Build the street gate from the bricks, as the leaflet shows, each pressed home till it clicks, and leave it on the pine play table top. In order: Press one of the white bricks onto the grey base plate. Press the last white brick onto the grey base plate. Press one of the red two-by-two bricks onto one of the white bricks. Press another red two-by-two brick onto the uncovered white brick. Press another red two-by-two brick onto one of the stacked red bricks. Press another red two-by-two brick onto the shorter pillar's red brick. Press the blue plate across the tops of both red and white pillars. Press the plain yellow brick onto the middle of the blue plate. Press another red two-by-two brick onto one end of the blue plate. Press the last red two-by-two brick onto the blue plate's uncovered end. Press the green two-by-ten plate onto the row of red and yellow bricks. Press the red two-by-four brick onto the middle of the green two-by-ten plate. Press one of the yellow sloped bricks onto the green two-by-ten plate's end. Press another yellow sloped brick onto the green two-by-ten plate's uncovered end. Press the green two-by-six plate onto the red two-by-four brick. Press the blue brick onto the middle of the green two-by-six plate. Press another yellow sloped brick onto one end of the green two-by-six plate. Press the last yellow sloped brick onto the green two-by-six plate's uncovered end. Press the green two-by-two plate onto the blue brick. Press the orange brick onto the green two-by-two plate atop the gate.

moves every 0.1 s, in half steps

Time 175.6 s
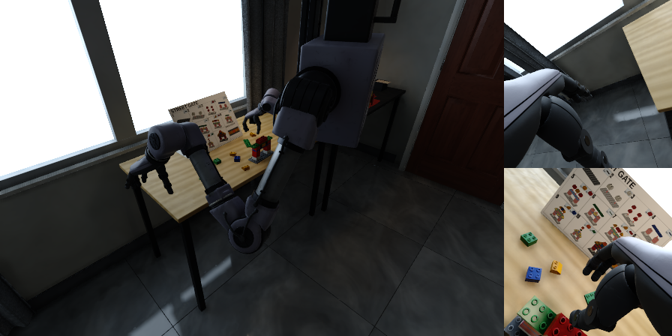C534 R495661576500600499413500549055t515512625i524582626m505582626r489540566l473538559e586635528 L422628412500600500590500457096t515512623i526395624m505394625r484394622l460398603e496632367

R395574510502464500500
R414582509502470500500
R428584508500474500500
R446578507500480502500
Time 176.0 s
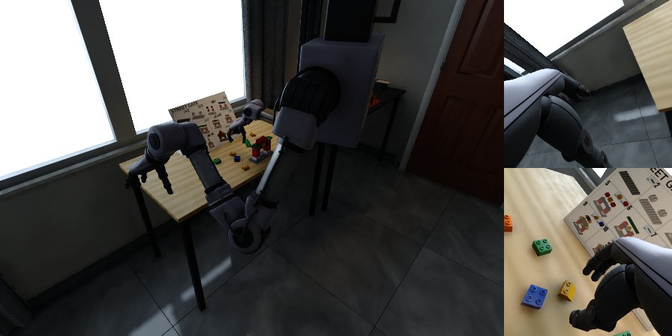C534 R475678578501600499404501527055t515512625i524582626m505582626r489540566l473538559e563635525 L422628412500600500590500457096t515512623i526395624m505394625r484394622l460398603e496632367

R464564505502488501500
R482548500502494501500
R494530500
R500516500
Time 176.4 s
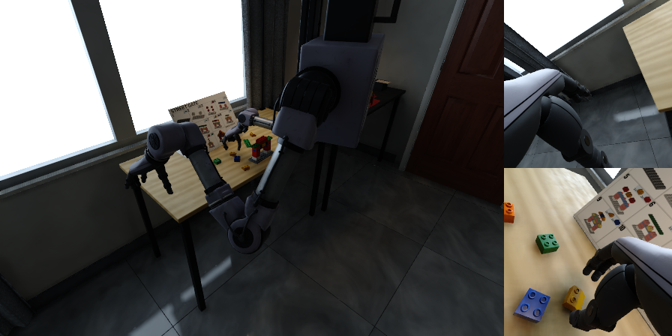C534 R470688578500600500402500521055t515512625i524582626m505582626r489540566l473538559e556634525 L422628412500600500590500457096t515512623i526395624m505394625r484394622l460398603e496631367

hold
hold
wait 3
R498500500
hold
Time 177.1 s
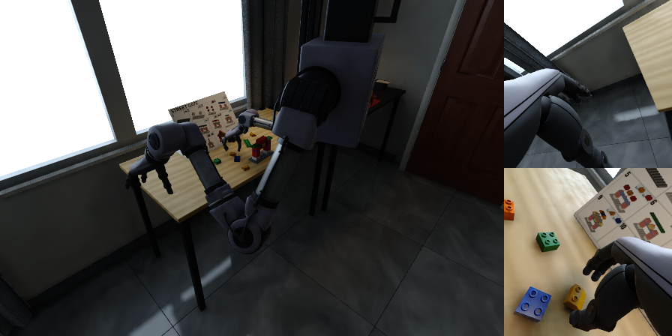C534 R470689578500600500402500521055t515512625i524582626m505582626r489540566l473538559e556634524 L422628412500600500590500457096t515512623i526395624m505394625r484394622l460398603e496631367

hold
hold
R500516500t500502500i500498500m500498500
R500532500t500501500i500499500m500499500
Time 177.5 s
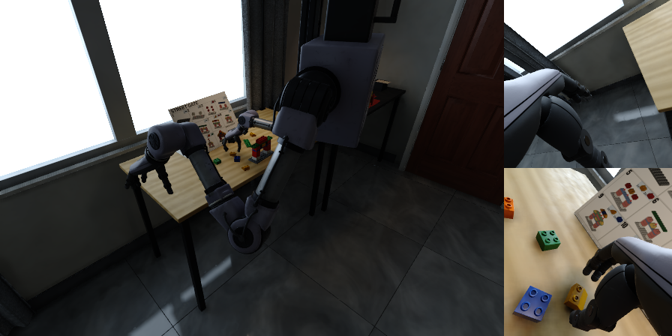C534 R470691578500600500402500521054t515512625i524581626m505581626r489540566l473538559e556634524 L422628412500600500590500457096t515512623i526395624m505394625r484394622l460398603e496631367

R500532500500498498500t501512499i500494500m500494499r500500499
R502526500t500501500i500499500m500498500r500500501
R500514500500500500500t500503500i500496500m500496500r500500501
Rt500502500i499495500m500494500r500500501
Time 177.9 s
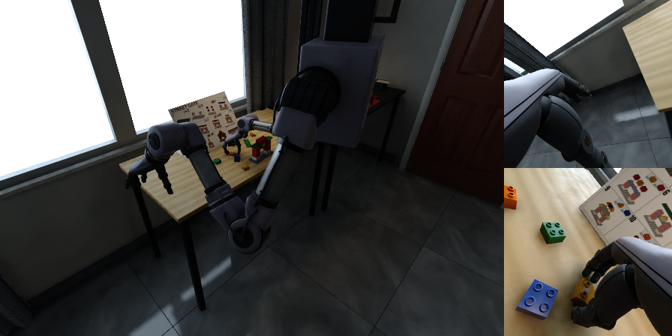C534 R470696578500600500402500520046t515517624i523578626m505577625r489540567l473538559e554634524 L422628412500600500590500457096t515512623i526395624m505394625r484394622l460398603e496631367

R500500500t500508500i499491500m500491500
Rt500510500i499489500m500489500
Rt500511500i499489500m500489500
Rt500511500i499489500m500489500
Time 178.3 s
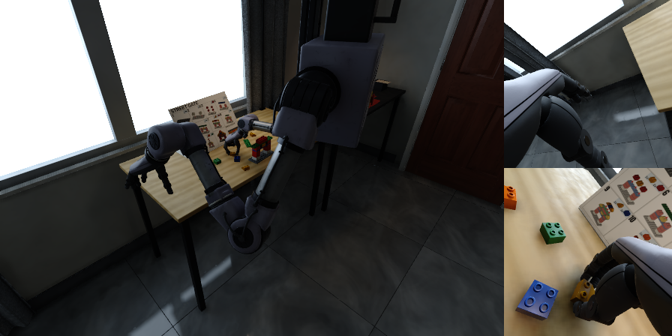C534 R470696578500600500402500520028t515524625i522567626m505567626r489540567l473538559e554634524 L422628412500600500590500457096t515512623i526395624m505394625r484394622l460398603e496631367

Rt501509498i500495499m500496498r500500499
Rt503527490i499488495m500489494r500500497l500500498
Rt505542480i498481491m500482489
Rt505544478i498478491m500479489r500500497l500500497
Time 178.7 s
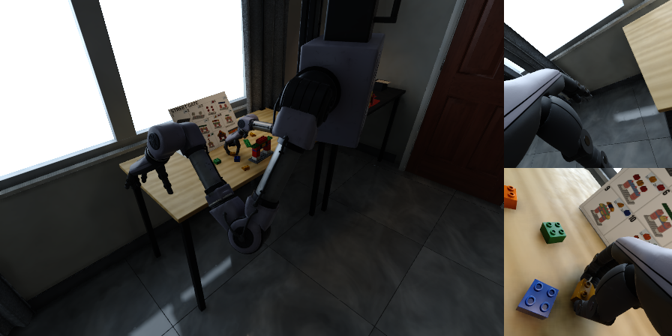C534 R470696578500600500402500520025t515526624i522567625m505566625r489540564l473538557e554634524 L422628412500600500590500457096t515512623i526395624m505394625r484394622l460398603e496631367

Rt505544479i498475491m500477489r500500497
R500498500r500500497l500500498
R500484500t506543479r500500497l500500498
R504466501r500500497l500500498
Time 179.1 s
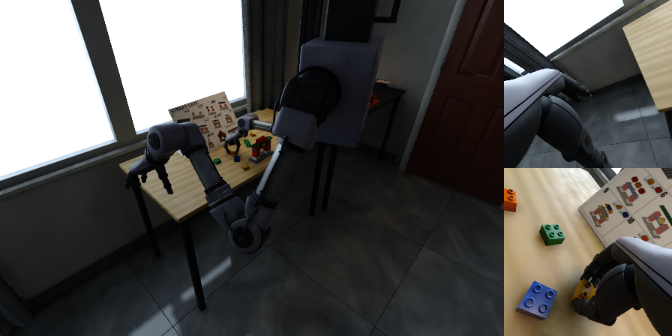C534 R470693578500600500402500520025t514526624i522566626m505566625r489540560l473538555e555634524 L422628412500600500590500457096t515512623i526395624m505394625r484394622l460398603e496631367

R517442504500506500500
R534424506500510500500r500501497l500501498
R557412506500516500500
R577412510500522500500
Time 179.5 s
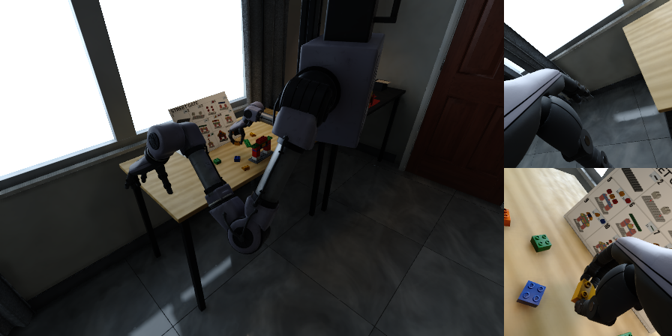C534 R479676580500600501404500530025t514526624i522566626m505566625r488541557l473539553e565635526 L422628412500600500590500457096t515512623i526395624m505394625r484394622l460398603e496631367

R592420512500526500500t507544478r500501499l500501498
R600430514498530499500
R607442514498532499500
R609454514498532500500r500501499
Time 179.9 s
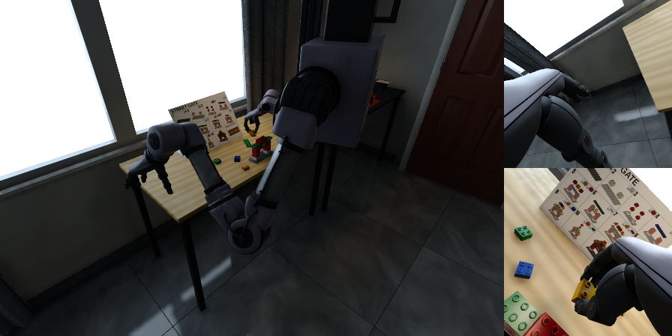C534 R501662583500600500414500550025t514526624i522566626m505566625r488542556l472540551e590632534 L422628412500600500590500456096t515512623i526395624m505394625r484394622l460398603e496631366

R606472513498530500500
R594492512500526498500
R570514509500520498500
R545530505498514500500
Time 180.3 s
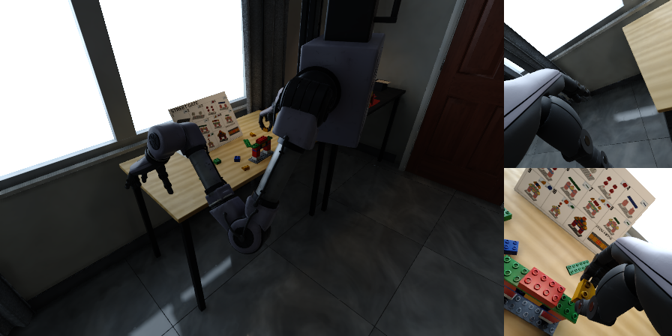C534 R519662585500600500424500565025t514526624i522566626m505566625r488543556l472540551e615616544 L422628412500600500590500457096t515512623i526395624m505394625r484394622l460398603e496631366

R523532500
R508524500500502500500
R500512502
hold
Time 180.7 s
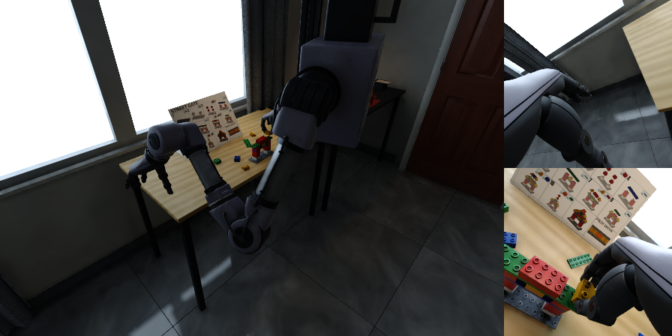C534 R521666585500600500425500566025t514526624i522566626m505566625r488543556l472540551e617616542 L422628412500600500590500457096t515512623i526395624m505394625r484394622l460398603e496631367

hold
Rt508544478l500501500
R500502498
R500504498
R500508498498500500500
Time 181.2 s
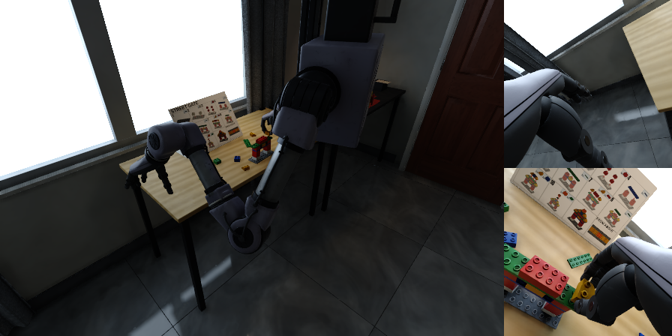C534 R521667585500600500425500566025t515526624i522566626m505566625r488543556l472541551e617617541 L422628412500600500590500457096t515512623i526395624m505394625r484394622l460398603e496631367

R500510498
R500510500
R500508500
R500508500
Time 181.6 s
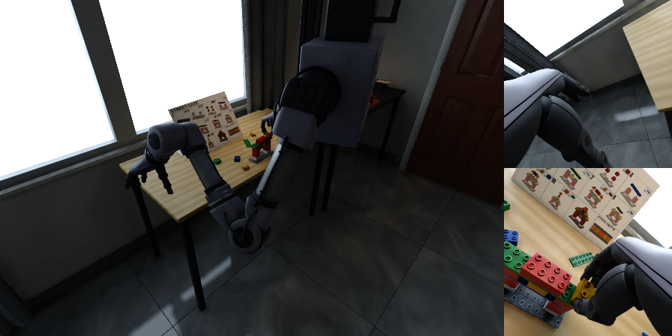C534 R521669585500600499425501566025t515526624i522566626m505566625r488543556l472541551e616618540 L422628412500600500590500457096t515512623i526395624m505394625r484394622l460398603e496631367

R500508500
R500508500
R500506500
R500504500
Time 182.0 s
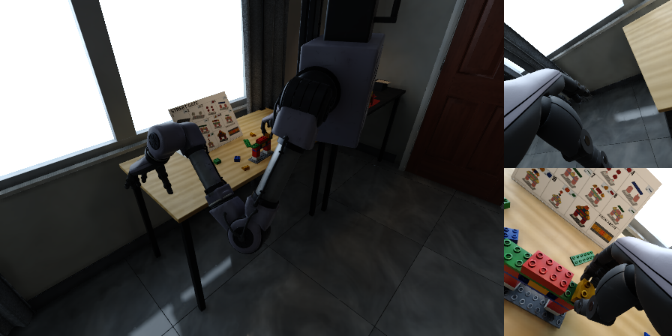C534 R521670585500600499425501566025t515526624i522566626m505566625r488543556l472541551e615620538 L422628412500600500590500457096t515512623i526395624m505394625r484394622l460398603e496631367

R500506500
R500508500
R502510500
R504512499500502500500
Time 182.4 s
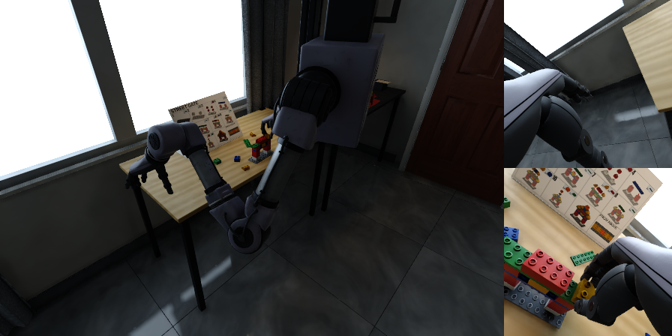C534 R521671585500600499425500566025t515526624i522566626m505566625r488543556l472541551e615620538 L422628412500600500590500457096t515512623i526395624m505394625r484394622l460398603e496631367

R505516497
R505518497
R508516498
R507518496
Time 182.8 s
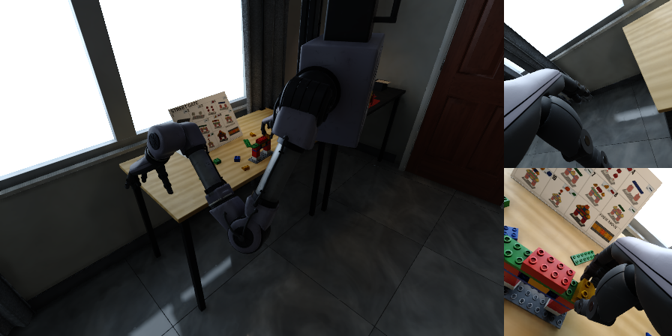C534 R521672585499600500425499566025t515526624i522566626m505566625r488543556l472541551e615621537 L422628412500600500590500457096t515512623i526395624m505394625r484394622l460398603e496631367

hold
Rt506543479
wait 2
R504508499
R500500500t504534487i498481494m500482493
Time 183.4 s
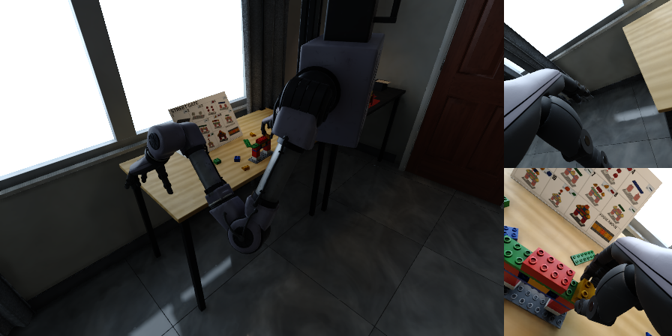C534 R521672585499600499425500566025t514526624i522566626m505566625r488543556l472541551e615621537 L422628412500600500590500457096t515512623i526395624m505394625r484394622l460398603e496632367

R500498500t501512497i499493498m500494498
Rt500499500i500501500m500500499
Rm500501500
Ri500501500
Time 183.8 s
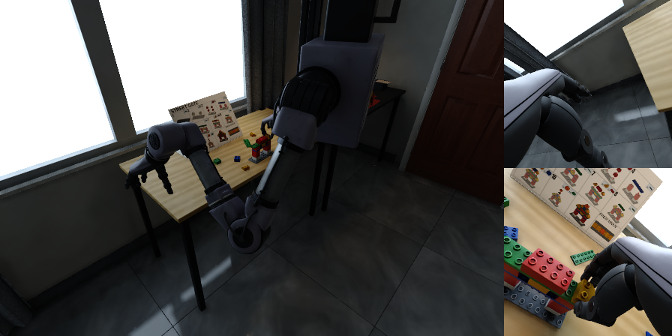C534 R521672585500600499425500567030t514523624i522568626m505568626r488543556l472541551e615621537 L422628412500600500590500457096t515512623i526395624m505394625r484394622l460398603e496632367

Rt500500499i500501500m500501500
Rt500498500i500503500m500502500
Rt501494500i501506500m500507500r500499503l500499502
Rt501492500i501508500m500509500r500499505l501498505
Rt501495500m500507500r500499506l501497505
Rt500498500i500503500m500502500r500499506l500498506
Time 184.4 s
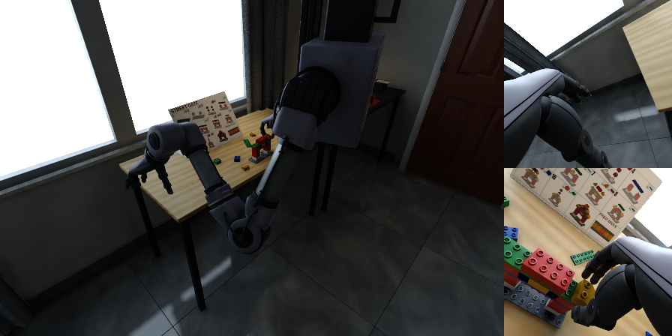C534 R521672585500600499425500567045t515517624i523576626m505577625r488542560l473538555e615621537 L422628412500600500590500457096t515512623i526395624m505394625r484394622l460398603e496631367

Rr500499505
R500498500i500501500m500501500r500499504l500500503
R500484500t500496500i500504500m500504500
R500466498500498500500t500495500i501505500m500506500
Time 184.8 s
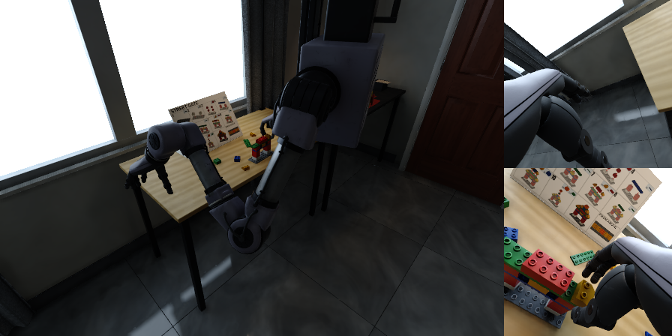C534 R521670585500600499426500567047t515516624i523578626m505578626r489540565l473538559e615620538 L422628412500600500590500457096t515512623i526395624m505394625r484394622l460398603e496631367

R497440488500494500500
R497424472500488500500
R493444438500472500500
R488476404500458500500
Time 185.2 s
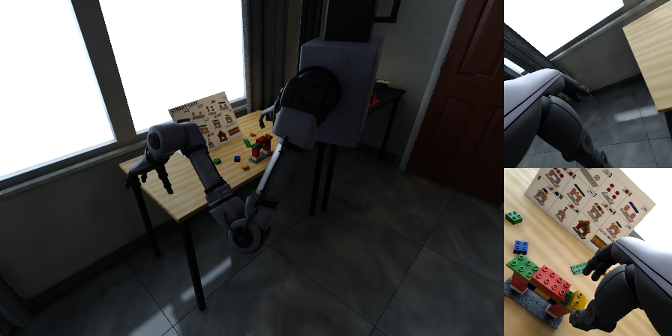C534 R520657578500600500418500558055t515512624i524582626m505582625r489540566l473538559e621608548 L422628413500600500590500457096t515512623i526395624m505394625r484394622l460398603e496631367

R485516390500454500500
R485544392498454500500
R485558409498460500500
R490562426500466500500
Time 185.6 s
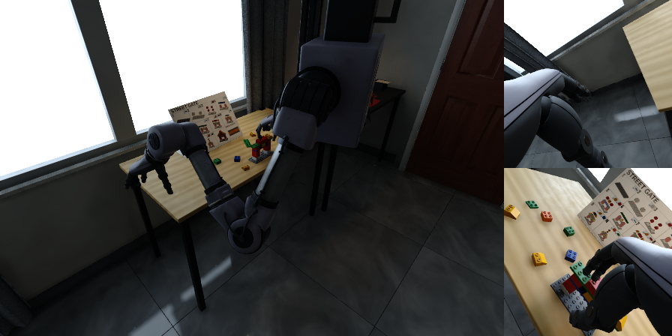C534 R517664556500600500404500529055t515512624i524582626m505583625r489540566l473538559e619624528 L422628412500600500590500457096t515512623i526395624m505394625r484394622l460398603e496632367

R492560444500476500500
R495554462500484498500
R498536482500492500500
R500524494500496500500
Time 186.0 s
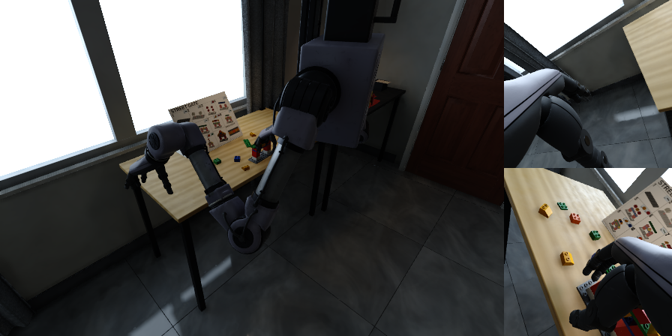C534 R516675547500600500401500516055t515512624i524582626m505583625r489540566l473538559e614632512 L422628412500600500590500457096t515512623i526395624m505394625r484394622l460398603e496632367

R501514498
hold
hold
hold
B500500501
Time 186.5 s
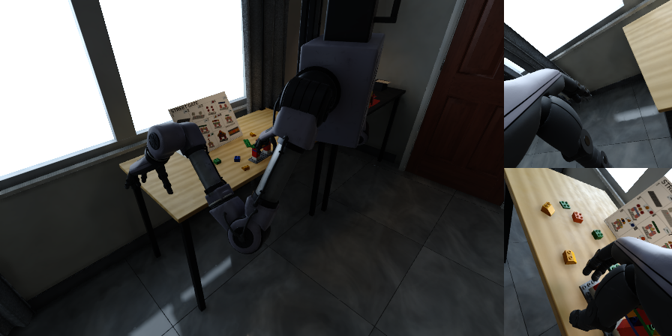C534 R516677547500600500401500515055t515512624i524582626m505583625r489540566l473538559e614633511 L422628412500600500590500457096t515512623i526395624m505394625r484394622l460398603e496631367

B498497506
B496491516
B493484529
B490478541
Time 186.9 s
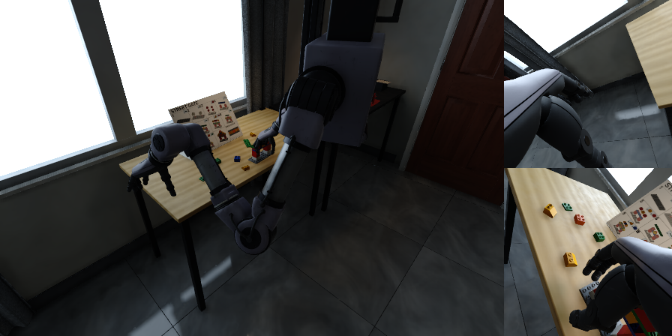C534 R514677547500600500401500511055t515512624i524582626m505583625r489540566l473538559e613633516 L426628408500600500592500461096t515512623i526395624m505394625r484394622l460398603e502631366

B487472551
B485467560
B484463568
B483460572
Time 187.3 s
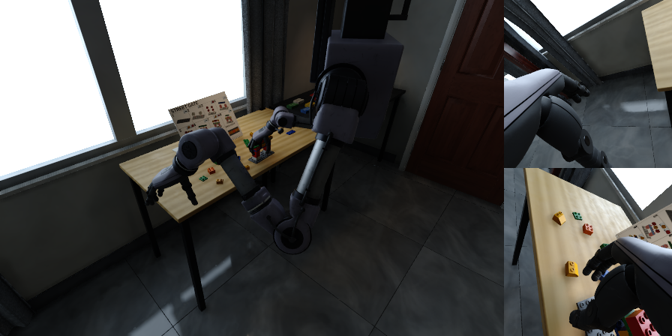C534 R507677547500600500400500493055t515512624i524582626m505583625r489540566l473538559e610633533 L445628395500600500597500478096t515512623i526395624m505394625r484394622l460398603e528631366

B482459574
B482457578
B482457578
B483459575
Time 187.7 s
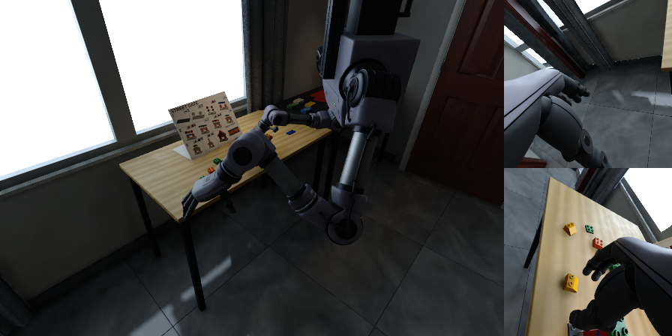C534 R498677546501600501404501471055t515512624i524582626m505583625r489540566l473538559e601633555 L473628383500600500600500500096t515512623i526395624m505394625r484394622l460398603e559631374

B483460572
B485465564
B486469558
B488474549
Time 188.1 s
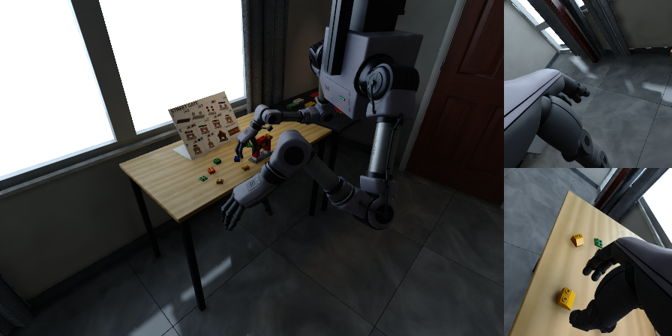C534 R491677543500600501412501452055t515512624i524582626m505583625r489540566l473538559e590633573 L498628378500600500598500520096t515512623i526395624m505394625r484394622l460398603e585631386

B490479539
B494485526
B497492514
hold
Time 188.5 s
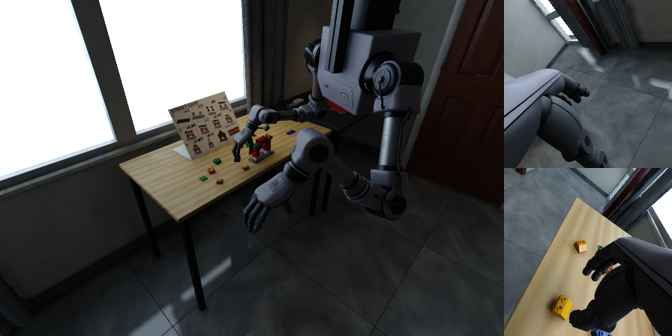C534 R487677541500600501417500445055t515512624i524582626m505583625r489540566l473538559e584633580 L509628378500600500596500529096t515512623i526395624m505394625r484394622l460398603e595631394

hold
hold
hold
hold
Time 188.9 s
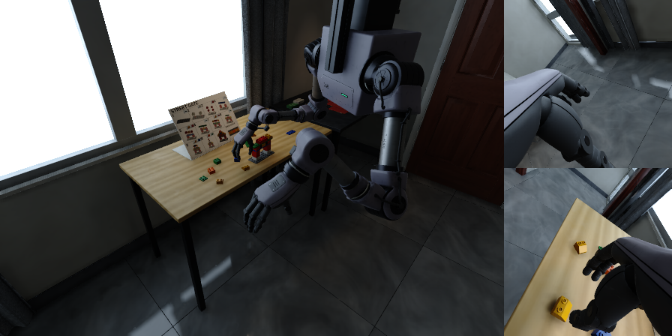C534 R487677541500600500417500445055t515512624i524582626m505583625r489540566l473538559e584633580 L509628377500600500596500529096t515512623i526395624m505394625r484394622l460398603e594631394

hold
R502514501
R505530503
R507544504500502500500
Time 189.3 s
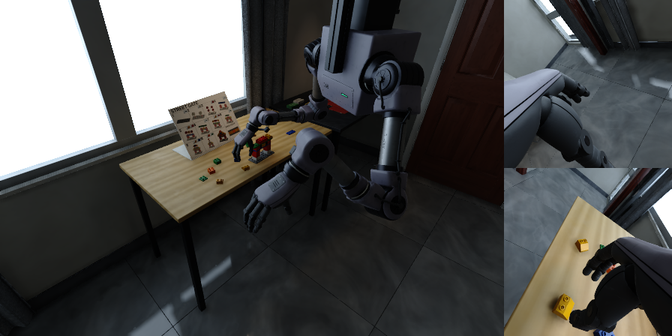C534 R488680541500600500417500445055t515512624i524582626m505583625r489540566l473538559e585633579 L509628377500600500596500529096t515512623i526395624m505394625r484394622l460398603e594631394

R507550504
R507540502
R504524501
R502512501
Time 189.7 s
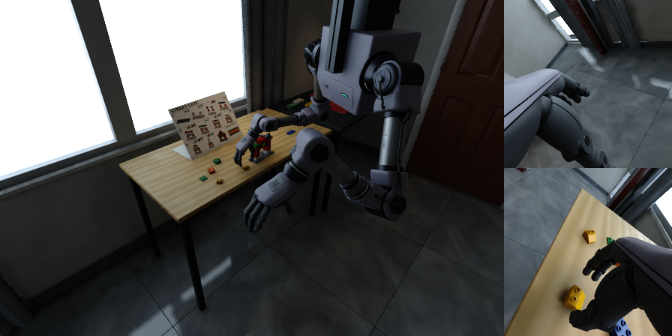C534 R489688542500600500416500445055t515512624i524582626m505583625r489540566l473538559e587634576 L509628377500600500596500529096t515512623i526395624m505394625r484394622l460398603e594631394

hold
hold
hold
R498516500t500504500i500497500m500496500
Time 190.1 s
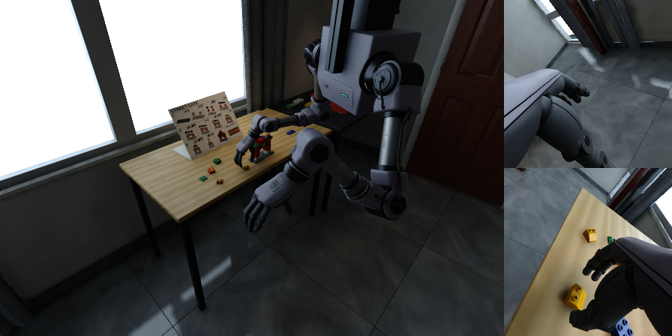C534 R489689542500600500416500445055t515512624i524582626m505582625r489540566l473538559e587634576 L509628377500600500596500529096t515512623i526395624m505394625r484394622l460398603e594631394

R498530500t500507500m500497500
R500532500t501521497i499490499m500490498r500500498l500500498
R500524500t500502500i500498500m500498500r500500501l500500501
R500514500t500500501i500497499m500496500r500500501l500500501
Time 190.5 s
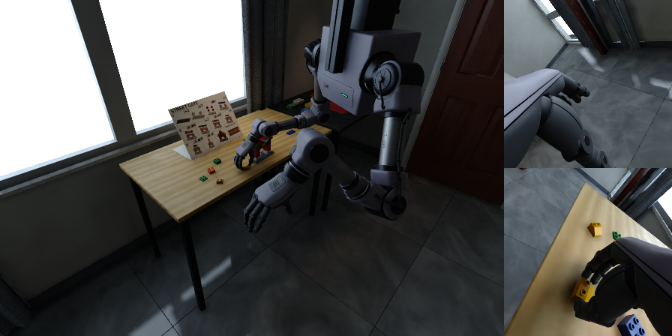C534 R489695542500600500416500445037t515523624i523575625m505576625r489540565l473537559e587635573 L509628377500600500596500529096t515512623i526395624m505394625r484394622l460398603e594631394

Rt499498501i500496500m500496501l500500501
Rt500506500i499492500m500491500
Rt500510500i499490500m500490500
Rt500511500i499489500m500489500
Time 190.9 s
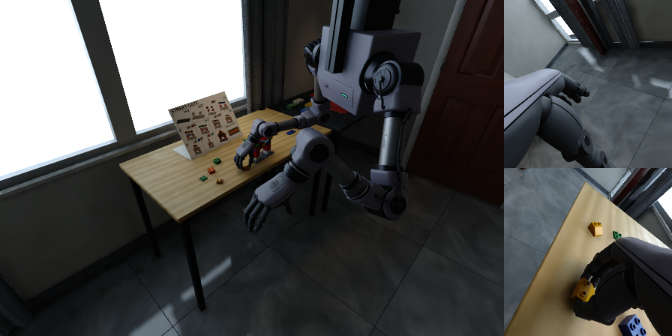C534 R489696542500600500416500445028t515525625i522568626m505568626r489540566l473538560e586635573 L509628377500600500596500529096t515512623i526395624m505394625r484394622l460398603e594631394

R500500500498500500500t500504499i500497499m500498499
Rt502522493i499490497m500491496r500500498l500500498
R502502501500500500500t505538483i499483493m500484491r500500497
Rt506544478i498478492m500480490l500500497
